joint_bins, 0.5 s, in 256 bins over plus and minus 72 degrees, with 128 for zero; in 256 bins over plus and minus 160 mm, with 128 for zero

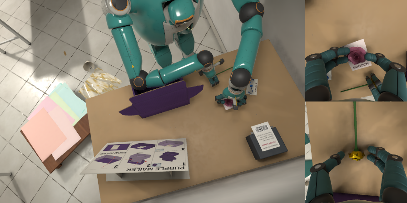R joints 54 27 -60 103 54 -86 82, 370 8 18, 4 20 -98, 100 -9 2, 55, tips 0 -37 145, 12 35 146, -12 35 146. L joints 73 13 -52 58 56 -87 104, 546 -18 62, 8 -7 -99, -61 -79 1, 34, tips 0 28 130, 12 -21 131, -12 -25 131. Torso joints 482. Base. Camera 699 -342 1022, -36 2 -93, 51 84 -18

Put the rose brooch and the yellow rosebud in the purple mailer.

129 128 129 130 129 126 129 85 128 135 128 128 122 128 128 122 128 128 128 128 128 128 128 128 39 128 128 128 128 128 128 128 128 128 128 128 128 128
